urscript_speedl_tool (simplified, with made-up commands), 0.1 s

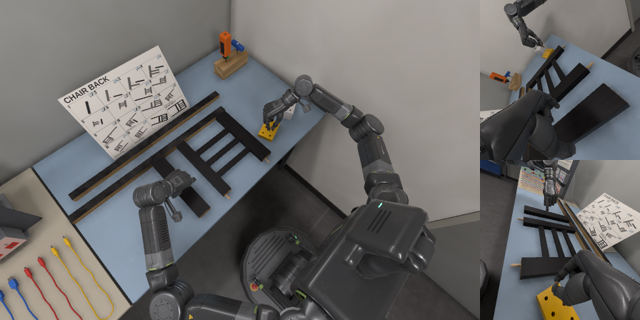R 189 834 555, 0 98 -21, -98 -3 -18, 0, tips 15 35 124, 17 54 126, 7 45 63, -10 42 56, -22 42 51. L -162 868 281, -12 98 13, -71 0 -70, 51, tips 15 -2 124, 15 -92 125, 6 -44 74, -10 -40 66, -21 -39 60. Base. Camera 930, 6 90 43, 100 -7 0

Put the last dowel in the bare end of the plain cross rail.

right: speedl(in_tool([0.166, 0.167, 0.017, 0.06, -0.38, -0.49]), a=5)
right: rq_move(254)
right: set_thumb([0.000, 0.000, 0.000])
right: set_index([0.000, 0.000, 0.000])
right: set_middle([0.000, 0.000, 0.000])
right: set_ring([-0.009, 0.011, -0.009])
right: set_little([0.000, 0.000, 0.000])
left: speedl(in_tool([0.000, 0.000, 0.000, 0.00, 0.00, 0.00]), a=5)
left: rq_move(119)
left: set_thumb([0.000, 0.000, 0.000])
left: set_index([0.000, 0.000, 0.000])
left: set_middle([0.000, 0.000, 0.000])
left: set_ring([0.000, 0.000, 0.000])
left: set_little([0.000, 0.000, 0.000])
set_base([0.000, 0.000, 0.00])
